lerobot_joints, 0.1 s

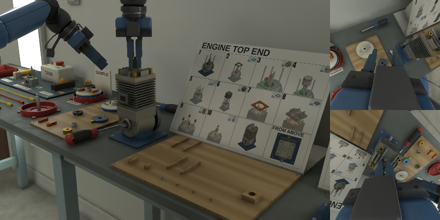R joints -31 53 39 0 -92 170, 618 114 217, 0 0 -100, -66 75 0, 10. L joints 20 20 81 35 -78 -57, 650 295 189, 54 -40 -74, -59 -80 0, 45. Torso joints 798. Base. Camera -102 -605 415, 72 61 -31, 65 -76 0
{"right_j1.pos": -31.5, "right_j2.pos": 53.2, "right_j3.pos": 38.9, "right_j4.pos": 0.0, "right_j5.pos": -92.2, "right_j6.pos": 170.0, "right_grip.pos": 11, "left_j1.pos": 20.5, "left_j2.pos": 20.5, "left_j3.pos": 81.3, "left_j4.pos": 35.0, "left_j5.pos": -78.0, "left_j6.pos": -57.2, "left_grip.pos": 48, "t1.pos": 797.6, "forward.pos": 0.0, "left.pos": 0.0, "turn_left.pos": 0.0}

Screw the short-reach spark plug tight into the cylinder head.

{"right_j1.pos": -31.5, "right_j2.pos": 53.3, "right_j3.pos": 38.7, "right_j4.pos": 0.0, "right_j5.pos": -92.1, "right_j6.pos": 170.1, "right_grip.pos": 25, "left_j1.pos": 20.5, "left_j2.pos": 20.5, "left_j3.pos": 81.3, "left_j4.pos": 35.0, "left_j5.pos": -78.0, "left_j6.pos": -57.2, "left_grip.pos": 48, "t1.pos": 797.6, "forward.pos": -0.1, "left.pos": 0.0, "turn_left.pos": 0.0}
